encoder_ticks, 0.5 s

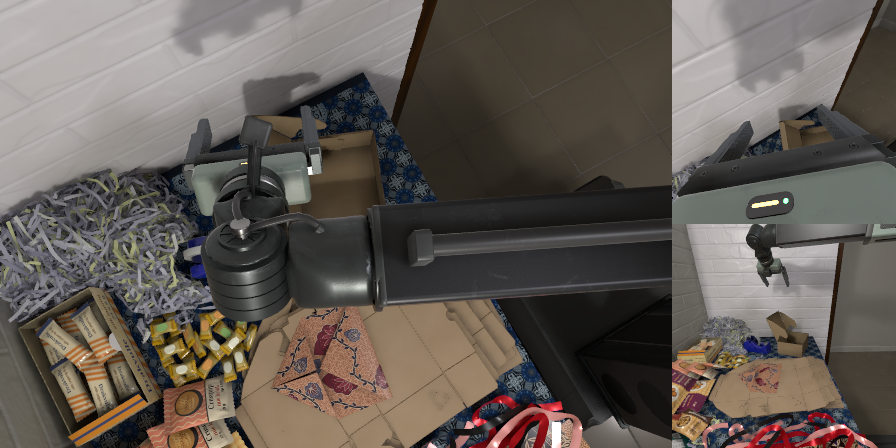R joints -64 249 -47 -87 87, 557 622 382, 68 -28 -68, -38 -93 0, 110. Torso joints 776. Camera 316 651 988, 15 -9 -99, -50 -87 0
1317,249,1514,1054,3043,110,776

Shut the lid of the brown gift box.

1314,249,1504,1052,3045,110,718
